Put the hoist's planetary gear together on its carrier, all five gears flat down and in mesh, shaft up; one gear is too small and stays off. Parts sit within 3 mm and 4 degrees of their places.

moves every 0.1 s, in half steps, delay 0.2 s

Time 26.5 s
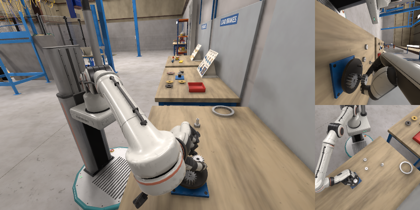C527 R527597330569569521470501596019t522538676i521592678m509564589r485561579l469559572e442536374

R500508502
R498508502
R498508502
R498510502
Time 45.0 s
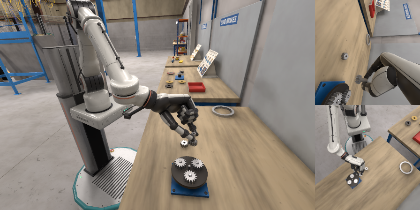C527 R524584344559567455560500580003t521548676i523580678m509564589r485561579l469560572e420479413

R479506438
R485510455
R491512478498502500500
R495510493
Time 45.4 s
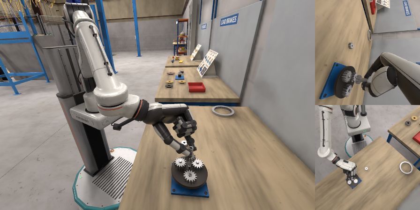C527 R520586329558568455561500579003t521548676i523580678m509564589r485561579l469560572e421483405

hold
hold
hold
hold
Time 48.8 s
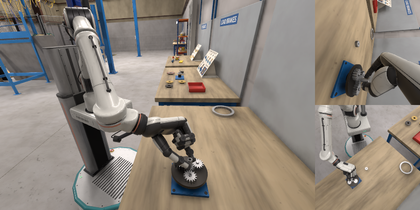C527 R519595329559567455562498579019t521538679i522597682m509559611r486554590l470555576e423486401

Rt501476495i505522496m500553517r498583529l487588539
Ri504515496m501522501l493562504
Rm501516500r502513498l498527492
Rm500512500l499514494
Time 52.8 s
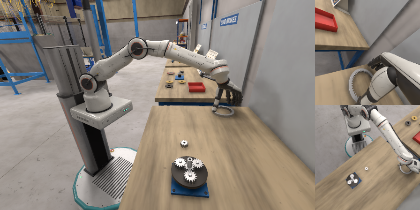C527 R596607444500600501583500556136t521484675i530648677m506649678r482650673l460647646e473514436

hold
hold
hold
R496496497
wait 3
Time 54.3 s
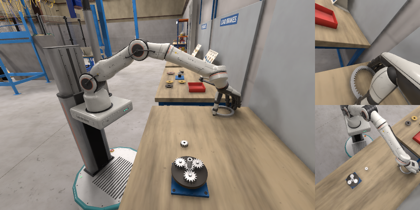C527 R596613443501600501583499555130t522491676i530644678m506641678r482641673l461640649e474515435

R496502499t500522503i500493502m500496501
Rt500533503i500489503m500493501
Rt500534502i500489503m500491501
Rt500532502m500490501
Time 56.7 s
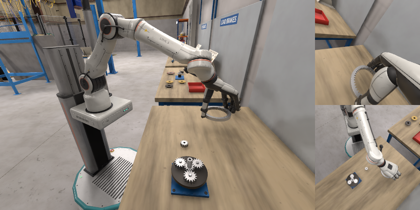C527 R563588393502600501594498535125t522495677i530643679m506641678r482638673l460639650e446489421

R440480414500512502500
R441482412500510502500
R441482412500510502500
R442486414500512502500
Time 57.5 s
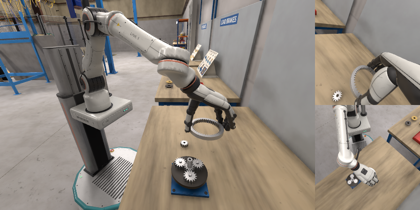C527 R537583355501600501598499518125t522495677i530643679m506641678r482638673l460639650e434486411

R442498414498510502500
R444504419498512500500
R449516425498510500500
R459530439500508502500t500529501
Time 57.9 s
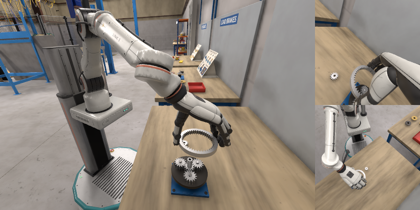C527 R525583336501600501600499510125t522495677i530643679m506641678r482638673l460639650e430488404

R479540468
R491542491
R499528504
R499514504
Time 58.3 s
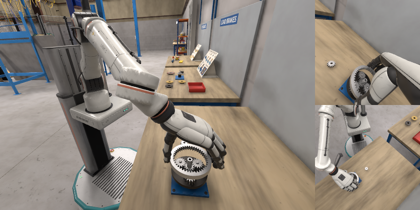C527 R519592327500600502600499506125t522495677i530643679m506641678r482638673l460639650e431491398

hold
R500496502498500500500
R500494502
hold
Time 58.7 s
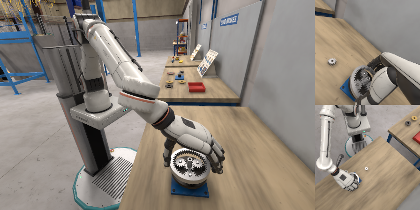C527 R519595327500600501600500506125t522495676i530643679m506641678r482638673l460639650e431492398

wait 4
R499494504
hold
hold
R500494502
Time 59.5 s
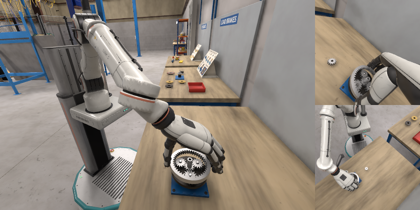C527 R519595328500600501600500506125t522495676i530643679m506641678r482638673l460639650e431492398

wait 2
R498498500502500498500
R498500500
R498504500
R498504502
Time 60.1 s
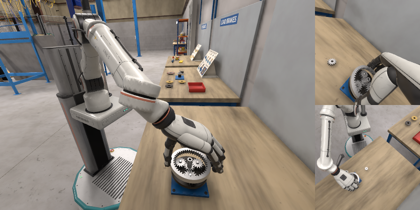C527 R520595328501600502600499506125t522495676i530643679m506641678r482638673l460639650e431492398

R498506502
R498504502
R498504502
R498504502
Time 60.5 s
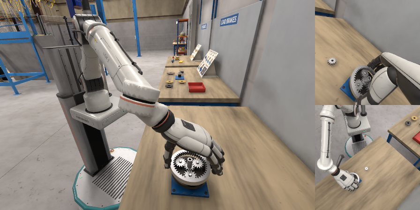C527 R519598328501600502600499506125t522495676i530643679m506641678r482638673l460639650e431493397

R500506502
R500504502
R498504502
R498502502
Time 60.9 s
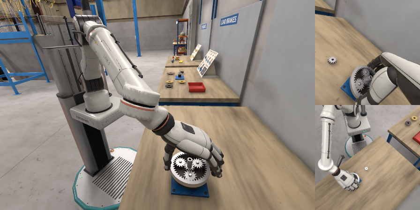C527 R519600328501600502600499506125t522495676i530643679m506641678r482638673l460639650e432494397

R498500502
hold
hold
R500502502t500514502i499494502m500494501
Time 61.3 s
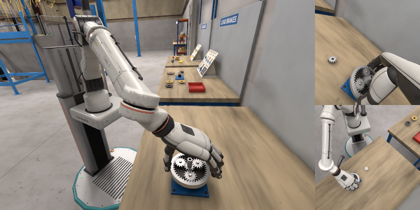C527 R519601328502600502600498506125t522495676i530643679m506641678r482638673l460639650e432494396

R500500502t500501500i500501500m500500501
Rt500499500m500501500r500501500l500501500
R498500502t500499500i500502499m500502499r500502500l500502499
Rt500499501m500502500r500503500l500502499
Rt500499501m500503500r500504500l500503498
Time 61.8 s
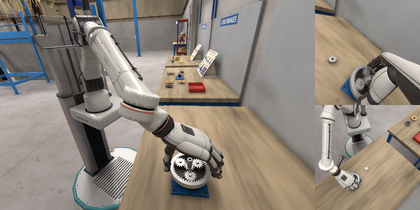C527 R520601328502600502600498506129t522492676i530644679m506642678r482639673l460640650e432494396

Rt500492499i500504499m500505500r500509500l499506497
Rt500491498i500506499m500505500l499506497
R496494501502500500500t500494498i501507498l499507496
R498476502t500499500i500504499
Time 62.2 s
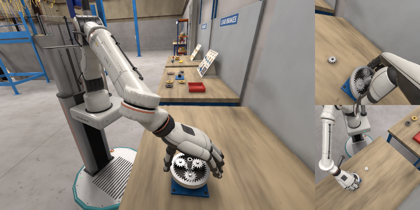C527 R520601328501600502600499506136t522487676i529644678m506647678r482647673l460642649e432494396

R498456502498500500500i500501500r500501500
R495434505496498499500
R490422513492494497500
R481418521483486493500
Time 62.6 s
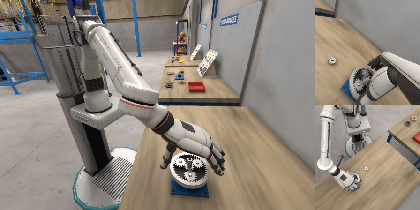C527 R519594328501600501600498506136t522484675i530649677m506649678r482650673l461643648e430491399

R473424528477482492500
R471438532475480492500
R469450532473478492500
R469462532473480492500
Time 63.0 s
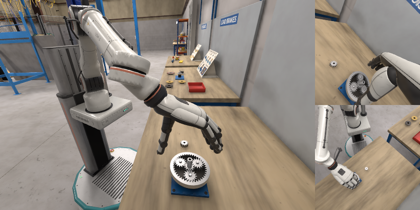C527 R515578332507599488598495517136t522484675i530649677m506649678r482650673l461643648e422480411

R469470530475480492500
R469474530477480492500
R471478528477480492500
R471484528477480492500
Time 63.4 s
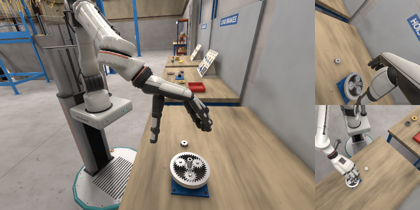C527 R510569337518593469594493534136t522484675i530649677m506649678r482650673l461643648e413474423

R472488526477480492500
R472490526477482492500
R474494524479484493500
R474500522481484495500
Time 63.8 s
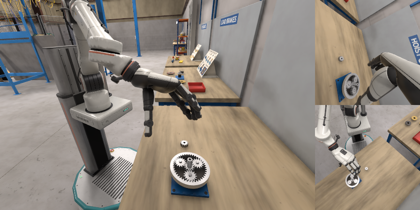C527 R504566342529585456587495549136t522484675i530649677m506649678r482650673l461643648e406470432

R479504517484486496500
R484508512488490496500
R489510508492494499500
R493510505496496499500
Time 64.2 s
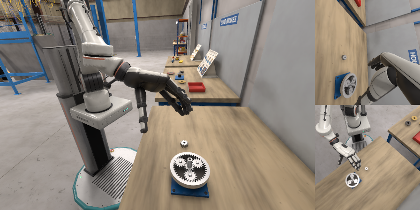C527 R500565346539576448581498559136t522484675i530649677m506649678r482650673l461643648e402469437

R498506502
R498504502
hold
hold
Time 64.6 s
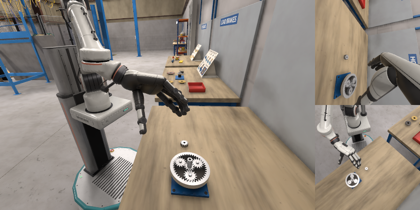C527 R499567347541574447580500561136t522484675i530649677m506649678r482650673l461643648e402469437

hold
hold
hold
hold
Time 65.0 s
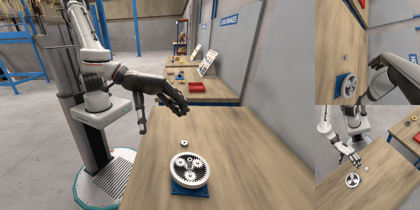C527 R499567347541575447580500561136t522484675i530649677m506649678r482650673l461643648e402469437

hold
hold
hold
hold
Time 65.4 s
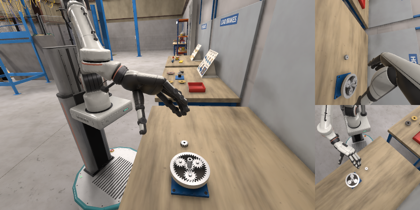C527 R499567347541575447580500561136t522484675i530649677m506649678r482650673l461643648e402469437

done
